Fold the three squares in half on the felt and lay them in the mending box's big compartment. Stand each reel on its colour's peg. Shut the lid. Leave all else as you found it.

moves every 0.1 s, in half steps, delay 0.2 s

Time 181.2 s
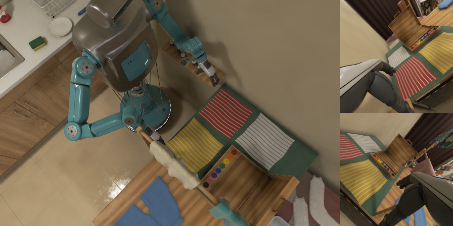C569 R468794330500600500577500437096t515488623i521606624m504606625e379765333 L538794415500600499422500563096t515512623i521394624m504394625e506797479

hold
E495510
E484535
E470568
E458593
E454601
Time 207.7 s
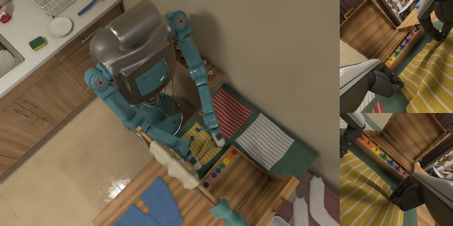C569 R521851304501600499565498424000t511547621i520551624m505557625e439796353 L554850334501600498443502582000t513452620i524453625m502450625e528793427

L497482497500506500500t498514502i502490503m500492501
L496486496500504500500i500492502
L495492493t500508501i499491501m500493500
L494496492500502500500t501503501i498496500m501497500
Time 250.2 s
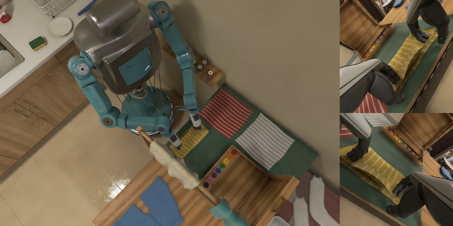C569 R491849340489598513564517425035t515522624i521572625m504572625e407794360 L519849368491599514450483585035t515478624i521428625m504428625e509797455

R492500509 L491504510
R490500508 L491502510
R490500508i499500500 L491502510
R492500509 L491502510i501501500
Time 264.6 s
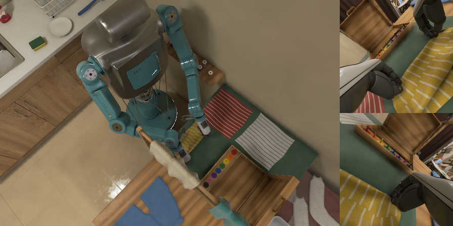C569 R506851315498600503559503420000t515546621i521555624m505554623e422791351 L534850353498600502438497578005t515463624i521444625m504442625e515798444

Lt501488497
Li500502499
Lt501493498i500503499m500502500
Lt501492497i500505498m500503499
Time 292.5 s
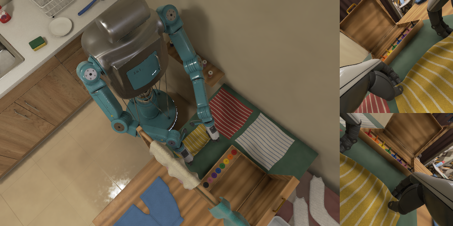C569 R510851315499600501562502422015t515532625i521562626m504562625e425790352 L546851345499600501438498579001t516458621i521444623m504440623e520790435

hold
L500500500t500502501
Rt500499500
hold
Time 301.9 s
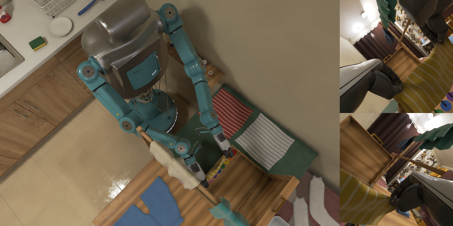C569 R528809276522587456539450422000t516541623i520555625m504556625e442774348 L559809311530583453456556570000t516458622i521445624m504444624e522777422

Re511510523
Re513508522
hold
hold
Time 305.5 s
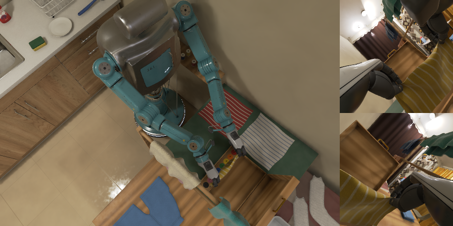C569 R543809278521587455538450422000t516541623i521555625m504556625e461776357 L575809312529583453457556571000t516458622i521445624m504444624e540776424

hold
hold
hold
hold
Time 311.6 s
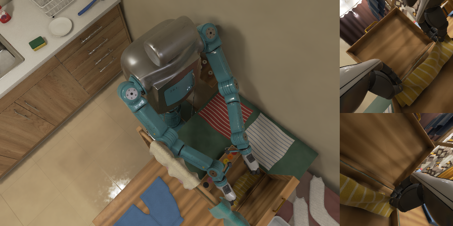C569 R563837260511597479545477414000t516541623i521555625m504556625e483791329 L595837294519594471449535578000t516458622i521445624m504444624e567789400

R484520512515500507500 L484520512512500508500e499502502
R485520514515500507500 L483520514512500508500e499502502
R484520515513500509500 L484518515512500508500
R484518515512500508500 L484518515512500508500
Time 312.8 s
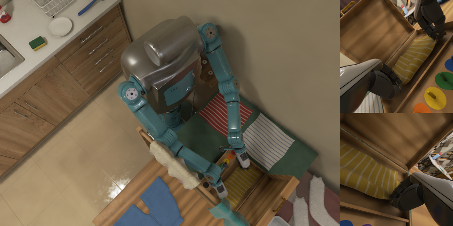C569 R553847269497600506546507412000t516540623i521554625m504555624e482791328 L585847303505599491445510583000t516458622i521445624m504444624e568790400

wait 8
Lt501492497
Rt500509497i500494497m500497499 Lt500493498i500505498m500502499
Rt500500499i500500499m500501500 Lt500494498
Rt499494501i500506500m500505501 Lt500497499i500503499m500501500
R501498498t499492501i500506501 L500498500t500504501i500499500m500498500
Lt499508502i500496501m500496501
Rt500497500 Lt499508502i500495501
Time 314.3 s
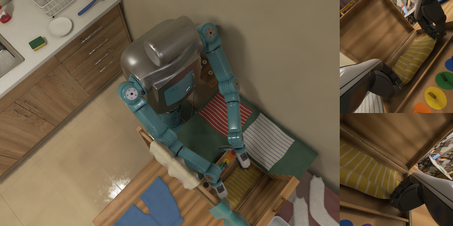C569 R553847269497600506546507412008t515536624i521558625m504559625e482791328 L585847303505599491445510583000t516459623i521444624m504443625e568790400

hold
Rt500498500i500503500m500503500 Lt500504500i500497500m500498500
L501500498t500504500i500497500m500497500
R501498498t500497501i500503500m500503500 L501498498t500502500i500498500m500498500
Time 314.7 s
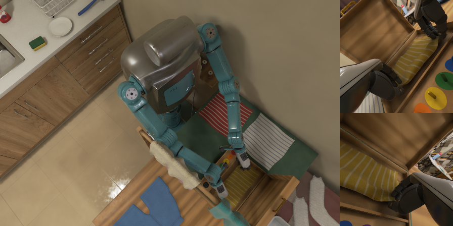C569 R553847269497600506546507412012t515533624i521560626m504560625e483791328 L585847303505599491445510583012t515466624i521439625m504440625e568790400

R501496498t500495500i500504500m500504500 L501496498t500505500i500495500m500495500
R504494498t500497500i500502500m500502500 L501494498t500503500i500498500m500497500
R507484498502500501500t500494500i500505500m500505500 L503484500500498500500t500506500i500494500m500494500
R511474499t500498500i500502500m500502500 L504474501502498501500t500502500i500498500m500498500
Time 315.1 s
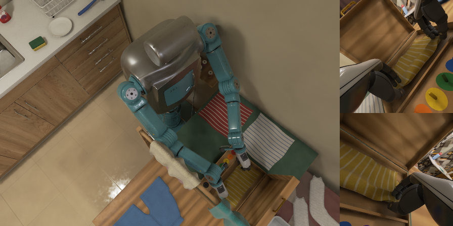C569 R554846269497600506546507412022t515528624i521565626m504565625e483790328 L586846303505599491445510583021t515471624i521435625m504435625e568789400

R516464500502500501500t500494500i500507500m500506500 L509464502502498501500t500506500i500494500m500494500
R519460506502500501500t500498500i500502500m500502500 L509460505502496501500t500502500i500498500m500498500
R521460513502498501500t500493500i500507500m500507500 L511462512502494501500t500507500i500493500m500493500
R521466521502494501500t500498500i500501500m500502500 L514468517503490500500t501502500i500498500m500498500
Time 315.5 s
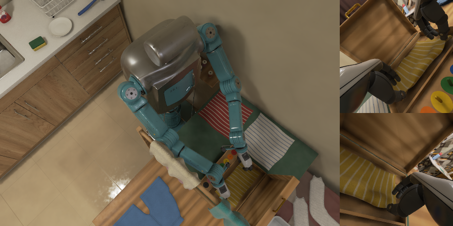C569 R556840269496600507546508412030t515524624i521570626m504570625e486787327 L587840303505600492444509582030t515475624i521431625m504430625e570788401

R523470528500492500500t500493500i500506500m500507500 L519472527501488498500t501507500i500493500m500493500
R528472535500492500500t500498500i500501500m500501500e506496502 L525472535500488500500t500502500i500499500m500498500
R533476542500492500500t500493500i500507500m500506500e505492497 L532476546500488500500t500507500i500494500m500494500
R534478543500492500500t500493500i500507500m500506500e507488495 L532478546500488500500t500507500i500494500m500494500
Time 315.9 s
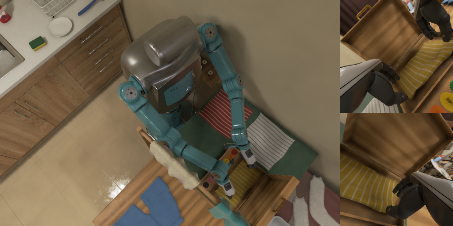C569 R561833274496600507550509414041t515519624i521574626m504575625e488786328 L591833308506600493438509578041t515481624i521425625m504425625e575789405

R520488528e504492498 L519488530
R506494511 L506496511
hold
hold
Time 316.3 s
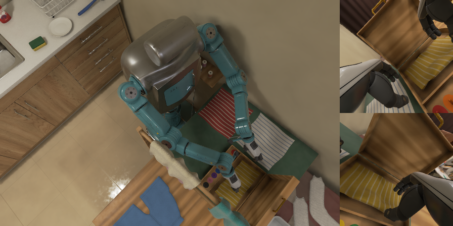C569 R567829281495600507554508416054t514512624i521581626m504581626e489784327 L596829316506600493433509574054t515487624i521419625m504419625e579790411

R498510485494502495500t501504500i500497500m500497500
R494518468487504491500i500498500m500499500
R492522461484504491500t501509499i500495499m500497499
R493522465484504491500t500504500i500496500m500495500
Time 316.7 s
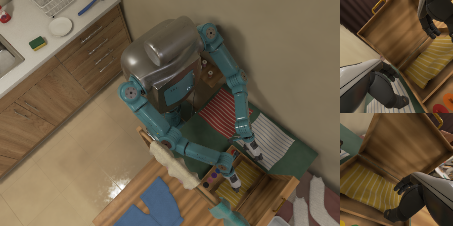C569 R566831279498600504553505415052t515513624i521580626m504580626e487786327 L596829316506600493433509574055t515488624i521419625m504418625e579790411

R495522469484504491500t500504500i500495500
R495520472482506490500t500503500i500496500m500494500
R495520475484506488500t500503500i500495500m500495500
R498520477485504490500t500505500i500493500m500493500
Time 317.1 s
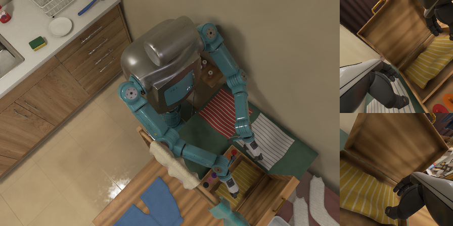C569 R565836270505599490549489414040t515520624i521575625m504575625e484788327 L596829316506600493433509574055t515488624i521419625m504418625e579790410

R500518482484504491500t500509500i500495500
R501518487484504491500t500503500i500495500m500495500
R502518489485502493500t500503500i500495500m500495500
R504518490488502492500t500499500i500499500m500499500
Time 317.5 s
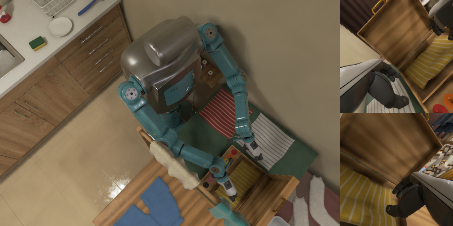C569 R565839266510597480546477414027t516526624i521569625m504568625e483791328 L596830316506600493433509574055t515488624i521419625m504418625e579790410

R502520491490502494500t500505499i500497499m500499499
R502518494491500495500t499501500i500499500m500499500
R502514494491500495500t500501500
R501514496491500495500t500505499i500496499m500497499
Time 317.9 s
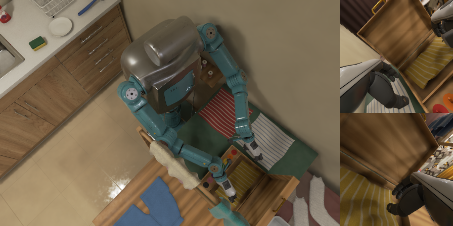C569 R566844264515594471543467416021t515529624i521564625m504565625e483792330 L596830316506600493433509574055t515488624i521419625m504418625e579790410

R500512500494500498500t500500501i500499500m500499500
R500510500t500502500i500498500m500499500
R500508500t500507498i500496499m500498499
R500506500t500499500i500501500m500501500
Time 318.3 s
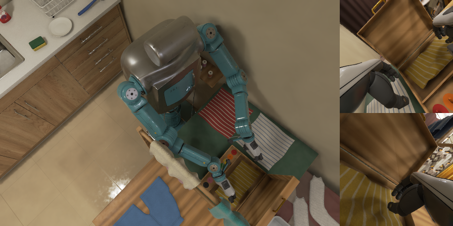C569 R566846263517593467543463418018t515530624i521563625m504564625e484792331 L596829316506600493433509574055t515488624i521419625m504418625e579790410

R500506500t500498501
Ri500504501
hold
hold
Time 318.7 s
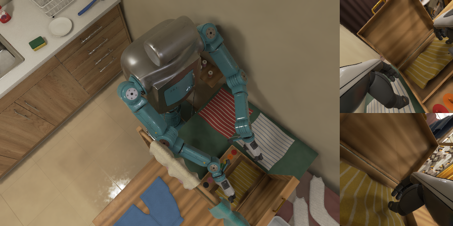C569 R566847263517593467543463418018t515530624i521563625m504564625e485792331 L596830316506600493433509574055t515488624i521419625m504418625e579790410

R500502500
hold
R500500500
Rt500499500
R500502500
R500504500
R500504500
hold
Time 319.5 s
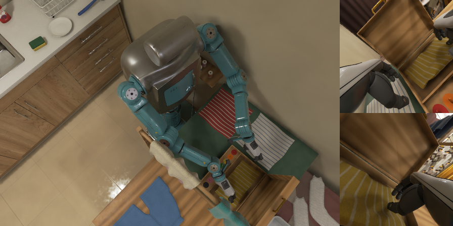C569 R566848263517593467543463418019t515530624i521564625m504564625e485792331 L596829316506600493433509574055t515488624i521419625m504418625e579790410

hold
R496504502503500503500
R492504506506500502500
R491504508507500504500
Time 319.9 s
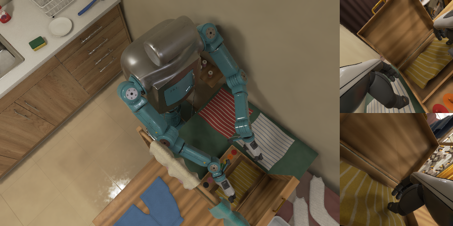C569 R566848263517593468543464417019t515531624i521564625m504564625e485792331 L596830316506600493433509574055t515488624i521419625m504418625e579790410

R492502509507500504500t500497500
R492502509509500505500t500496501
R492502509509500505500t500496501
R491504508507500504500t500496501
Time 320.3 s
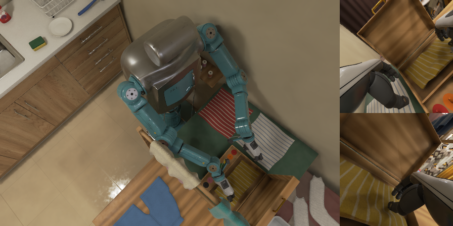C569 R564848266514596474544471415018t515531624i521564625m504564625e483793331 L596830316506600493433509574055t515488624i521419625m504418625e579790410

R491504508507500504500
R491504508507500504500t499495501
R492504509509500505500
R492504509509500505500
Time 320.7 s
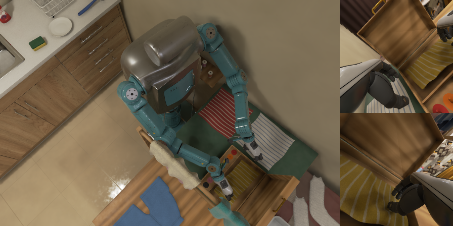C569 R562848267511597479545476414018t516531624i521564625m504564625e481794330 L596829316506600493433509574055t515488624i521419625m504418625e579790410

R492504509506500505500t499494501
R492504509506500505500
R491504508507500504500
R493504505506500502500
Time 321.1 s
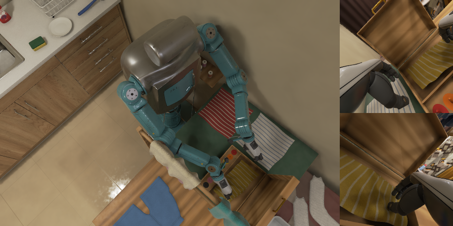C569 R561848269508598484545482413019t515530624i521564625m504564625e480794330 L596829316506600493433509574055t515488624i521419625m504418625e579790410

Rt499495501
hold
hold
R500494500502498501500t499493501i500503500m500503500
R503486500505498504500t499492500
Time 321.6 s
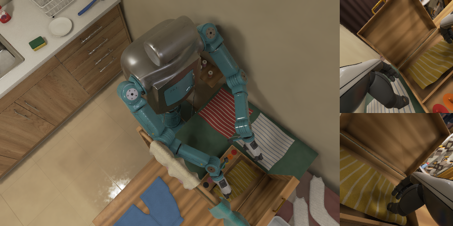C569 R560848270507599486546485412021t515529624i521564625m504564625e480795330 L596829316506600493433509574055t515488624i521419625m504418625e579790410

R506476500507498504500t500493500i500504500m500504500
R507472501507496504500t501500499
R506472502506496502500t501500499i500505500m500505500
R507472504506496502500t501501500i500503500m500503500
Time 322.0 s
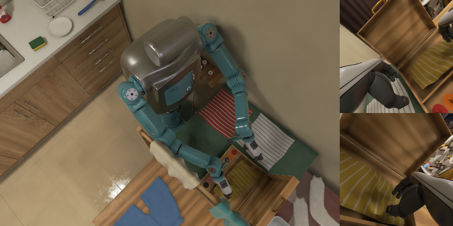C569 R561845270505599491547489413032t514521625i521568625m504568625e481792328 L596830316506600493433509574055t515488624i521419625m504418625e579790410

R509470508507492504500t500497500i500505500m500505500
R511468515508488507500
R513466525508486507500t500494500i500506500m500506500
R518466531509486505500t500498500i500502500m500502500
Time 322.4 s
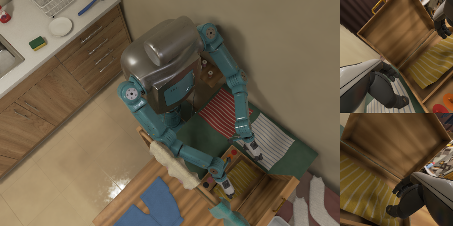C569 R562838272502600496553496415038t515520624i521573625m504574625e482790327 L596829316506600493433509574055t515488624i521419625m504418625e579790410

R518466537509486505500t500494500i500506500m500506500
R518466537506488505500e510486495
R513476525505492504500
hold
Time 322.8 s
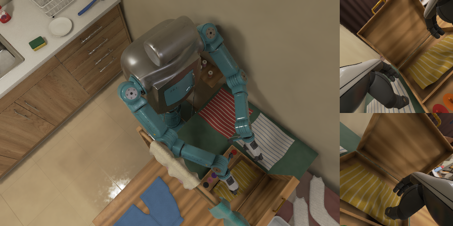C569 R566832279499600501561502420047t515516624i521578625m504578625e485788326 L596830316506600493433509574055t515488624i521419625m504418625e579790410

hold
hold
B499500500
B491498501
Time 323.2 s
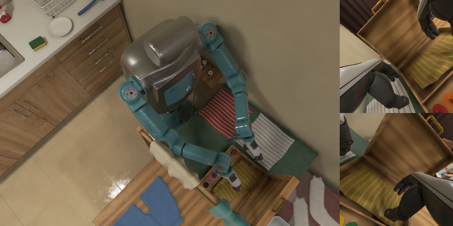C569 R567829281498600503562504422052t515513624i521581625m504581625e485787326 L596830316506600493433509574055t515488624i521419625m504418625e579790410

B478496504
L496496502500498500500 B464493506
B453491507
B446489508
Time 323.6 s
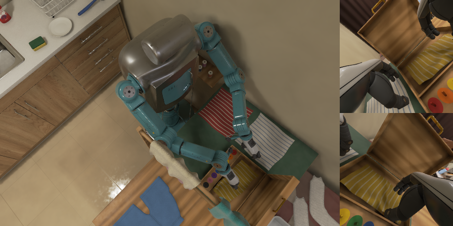C569 R560830289497600503563504423052t515513624i521581625m504581625e479787332 L588830324506600494432509573055t515488624i521419625m504418625e572790417

B445489509
B448490508
B456491507
B468493505
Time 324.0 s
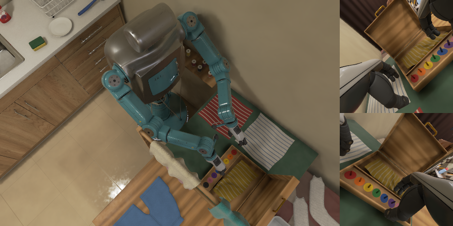C569 R543829307498600503565504424052t515513624i521581625m504581625e462787347 L571829342506600494430509571055t515488624i521419625m504418625e552790434

B482496503
B494497504
B498492514
B496482530
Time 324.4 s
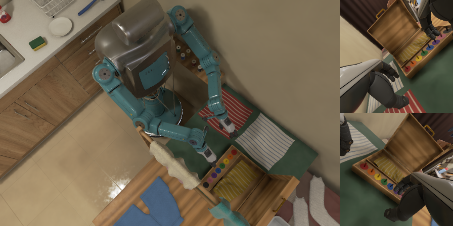C569 R539829312498600503566503425052t515513624i521581625m504581625e455787352 L566829348506600494429509570055t515488624i521419625m504418625e544790441

B491471546
B488463557
B487459564
B487457566
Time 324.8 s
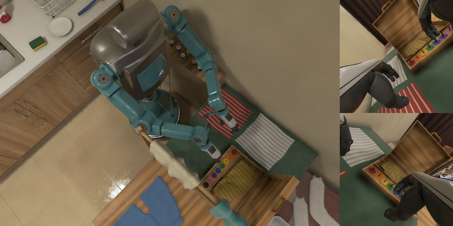C569 R545829319497600502575504434052t515513624i521581625m504581625e457787349 L568829358507600495421509560055t515488624i521419625m504418625e534790448

B487459564
B488463558
B491470548
B494479533
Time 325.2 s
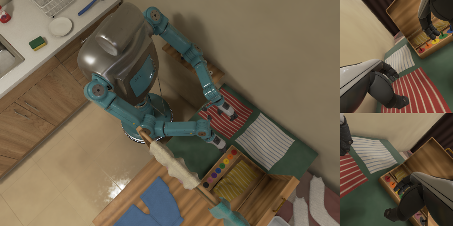C569 R551829332497600502587504450052t515513624i521581625m504581625e459787344 L566829374508600496410509544055t515488624i521419625m504418625e515790456

B497490517
hold
hold
hold
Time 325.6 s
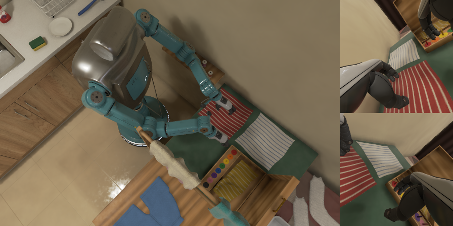C569 R554829336497600502590504456052t515513624i521581625m504581625e461787342 L565829380508600497408509538055t515488624i521419625m504418625e509790458

hold
hold
hold
R501502502 L503502503
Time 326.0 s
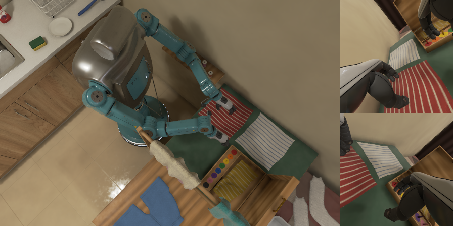C569 R554829336497600502590504456052t515513624i521581625m504581625e461787342 L565829380508600497408509538055t515488624i521419625m504418625e509790458

R501508517500502500500t501498500i500501500m500501500 L512508512501504502500t500501500i500499500m501499500
R502514534i500502500m500502500 L524514524502506504500t500502500i500498500m501498500
R502518543499502498500t500497500i500502500 L529516531502506504500i500498500m500498500
R501518541499504498500t500498500i500502500m501502500e501506517 L529518531502508504500t500502500i500498500m500498500
R501518541t500498500i500502500m501502500e504500509 L528518529501508502500t500502500i500498500m500498500
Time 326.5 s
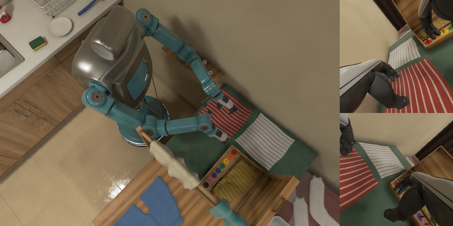C569 R554831341497600502589504455055t515512624i521582625m504582625e461788346 L569832383506600497409507540057t515489624i521417625m504417625e511790461

R503518540500504500500t500498500i500502500m500502500e506496508 L530518528501508502500t500502500i500498500m500498500
R503518540500504500500t500498500i500503500m500502500e507496510 L530518528502506504500t500502500i500498500
R503516540499504498500t500498500m500502500e507494510 L531516530502506504500t500502500i500498500m500498500
R501518541t500498500i500502500m500502500e507492512 L529516531502508504500t500502500i500498500
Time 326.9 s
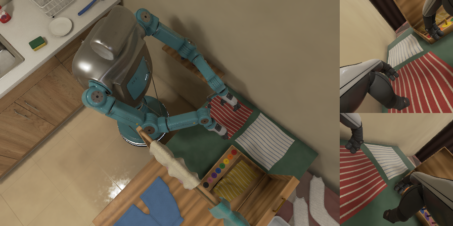C569 R555836351498600501588503452060t515509624i521585625m504584625e462788348 L576836390504600498411504546062t515491624i521415625m504415625e512789464

R501518541500502500500t500498500i500502500m500502500e508492514 L529518531502508504500t500503500i500498500m500498500
R502518543500504500500t500497500i500502500m500503500e512492517 L529518531502508504500t500502500i500498500m500498500
R503518540i500502500e512492517 L530518528501506502500t500503500i500498500m500498500
R503518540499504498500t500497500i500502500m500502500e512490521 L530516528501506502500t500502500m500498500
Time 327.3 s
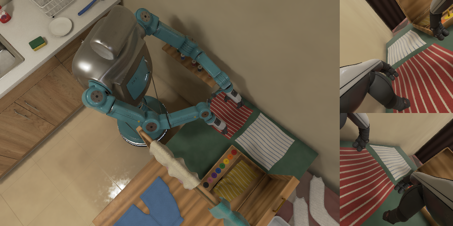C569 R555840360498600501586502450065t515507624i521587625m504587625e464786351 L582840397501600500414501551066t515494624i521413625m504413625e514786465

R501516537e510488522 L527516527502506504500
R500510524t500499500e506492515 L516510517501504502500
L505504507500502500500
R501500502
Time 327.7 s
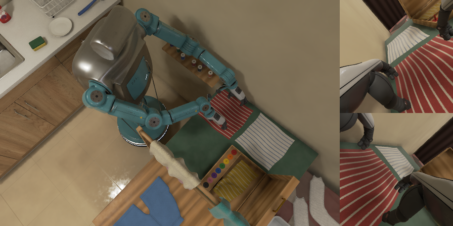C569 R555843367499600500585501448069t515504624i521589625m504589625e466784355 L587843402499600500416499555070t515496624i521411625m504411625e515784464

hold
hold
R500514500 L499512498
R501526502e505494507 L501524497
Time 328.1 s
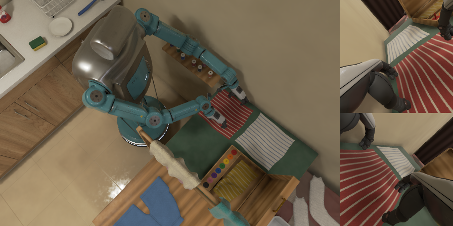C569 R555843367499600500585501448069t515504624i521589625m504589625e466784355 L587843402499600500416499555070t515496624i521411625m504411625e515784465

R501528502e507492506 L502528499
R502520499e505494507 L500522500
R500516500e503496507 L500514500
R500510500e504494505 L500510500
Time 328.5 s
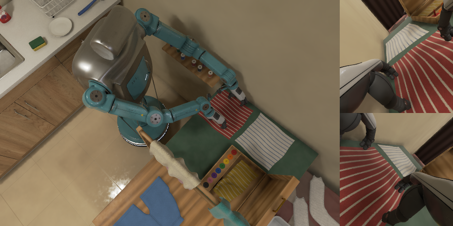C569 R556848368499600500585501448069t515504624i521589625m504589625e467783357 L587848402499600500416499555070t515496624i521411625m504411625e515785462

R500508500e503496503 L500508500
R500508500e503496501 L500508500
Re503496501
R500502500 L500502500
